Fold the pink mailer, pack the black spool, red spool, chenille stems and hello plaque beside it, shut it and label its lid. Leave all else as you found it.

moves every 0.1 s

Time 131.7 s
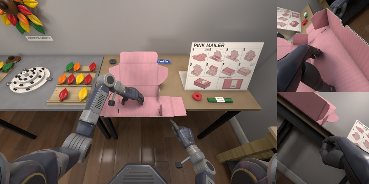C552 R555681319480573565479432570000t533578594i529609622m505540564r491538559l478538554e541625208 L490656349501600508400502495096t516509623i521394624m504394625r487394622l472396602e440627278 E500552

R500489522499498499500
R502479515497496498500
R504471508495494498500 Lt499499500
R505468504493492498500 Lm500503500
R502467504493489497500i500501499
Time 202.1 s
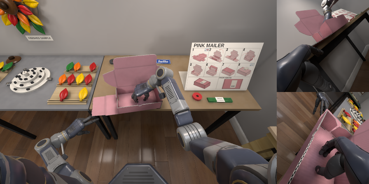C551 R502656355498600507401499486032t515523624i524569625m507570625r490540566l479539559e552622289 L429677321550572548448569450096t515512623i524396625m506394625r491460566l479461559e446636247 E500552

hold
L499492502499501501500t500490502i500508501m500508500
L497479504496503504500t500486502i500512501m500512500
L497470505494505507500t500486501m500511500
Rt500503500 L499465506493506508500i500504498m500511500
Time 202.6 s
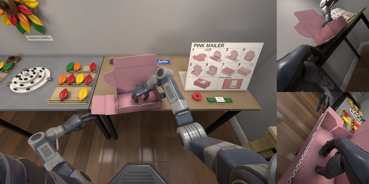C551 R502656355498600507401499486031t515523624i524569625m507570625r490540566l479539559e552622289 L427667322547578541441562449075t515498627i524409626m506406626r491460566l479461559e446636247 E500552

Ri500503501 L501464508493506508500i500505499m500512500
L503465510494505508500t500497498i500509499m500512499
L507466510495505507500t500491500i500511500m500512500
L509466511495506507500t500489500i500511500m500505500
Ri500504500 L514469511497506506500t500489500i500505500m500504500
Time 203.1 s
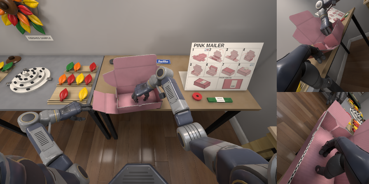C551 R502656355498600507401499486031t515523625i524569625m507570625r490540566l479539559e552622289 L430649327538588528427547450049t515487625i524421626m506424625r491460566l479461559e441635251 E500552

L519472512499506505500t500497500i500505500e490499507
L522474512500506505500t500493499i500505499m500505499r499500499
Ri500503501 L523474512501506505500t501479496i499513498m500511497r499500497l500500498
L524475513501507505500t502467490i498518496m499515495r500500497l501500497
L523476512501506505500t499503501i500497501m500494502r500500501l500500501
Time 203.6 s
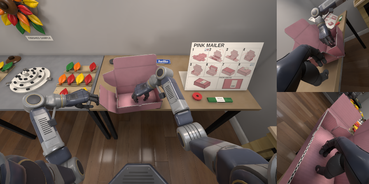C551 R502655355499600507401500486031t515524624i524570625m507570625r490540566l479539559e552622289 L442634333532592524417539460008t516461619i522438623m506438621r490460563l479461557e436634257 E500552

L524481511502506504500m500486504l500500502
Ri500502501 L525488509502506502500m501482504l500500502
L525492508502505501500m501489501
L525494508503505501500
L525495508504505501500
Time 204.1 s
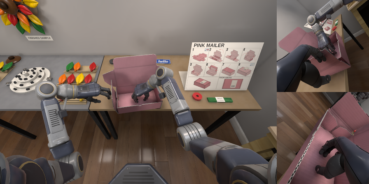C551 R502655355499600507401500486031t515524624i524570625m507570625r490540566l479539559e552622289 L455628338531592525412537470043t514481625i523425626m507420626r490460566l479461559e435632261 E500552

Rt499502499 L525495508503505501500m500499501
L524496507503505501500m500501501
L522499506503504501500m499502500
Rt499503500i500503502 L520502505503503502500m499502500
Rt500504500i500500501m500499500 L518505504503502503500m500502500
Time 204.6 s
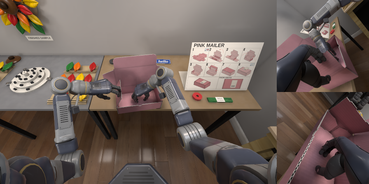C551 R502655355498600507401499486032t515523624i524569625m507570625r490540566l479539559e552622289 L467627341529591528409536479041t514481625i523427625m506422626r490460566l479461559e436632264 E500552

Rt500509499i499497500m499496499r500500498l500501498 L517508504503500504500m500502500
Rt501514497i499495498m499494498r500500497l501500497 L515511504503499506500m500502499
Rt501511498i499496499m500497499l501500497 L513513503503499508500i501496500
Rt501506499i500497500r500500497l501500497 L511515502503499509500
Rt500499501i500499501m500502501r500500497 L510517502504499511500i500496500
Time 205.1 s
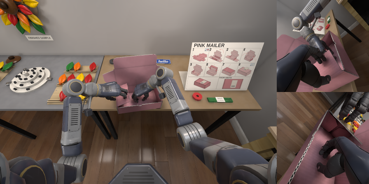C551 R502656355497600507401498486020t515531623i524568624m506565624r490540562l479539556e552622289 L473634343516593533405524480041t514481625i524425625m506425625r490460566l479461559e439633261 E500552

Rt500497501i500500501m500503501 L507518502505498513500
Rt500496501r500501499l500501499 L504518501506498514500
Rt500495501i500501501r500501500l500501500 L500518500506499514500
Rm500501500r500501501l500500501 L496520499504500512500t502501500
Rt500494501r500500502l500500502 L492523500501500508500i500502500
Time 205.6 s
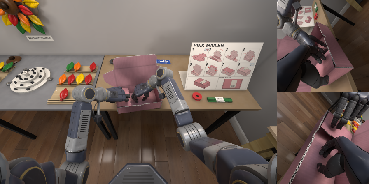C551 R502656355497600507401498486022t515531623i523568624m506568625r490541561l479540555e552622290 L473642343493590542402502479043t513481624i523421625m506425625r490460566l479461559e441634257 E500552

Rr500500502 L493520501499500504500t506502500
Rr500500502l500500502 Lt501501500i500503500
Ri500502501m500501501 L499502500i500504500
Rr500499502 Lt499500500
Li500505500
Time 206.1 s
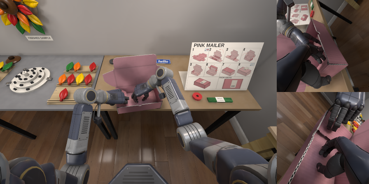C551 R502656355497600507401498486023t516530623i524568624m506570625r490540564l479540557e552622289 L471645343491591541402500479044t515482624i524422625m506425625r490460566l479461559e442635254 E500552

Rl500500501 Lt500497500i500501500m500503500
L498502501t500495500m500505500
L497503501i500500499
L496505502500501500500t500496500i500501500m501500500
L495505502t500496500
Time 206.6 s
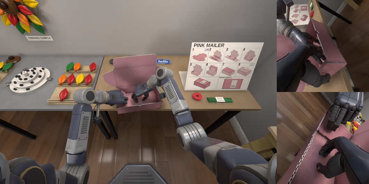C551 R502656355497600507401498486024t515530623i524568624m506570626r490540565l478540558e552622289 L470646343492591542402501480037t515477624i524422625m507427625r490460566l479461559e442635254 E500552

L495505502i500499500
L497505501t500497500m500501500
L497504501t500497500m499501500
L498504501t500497500
L498504501500501501500t499497500m500501500
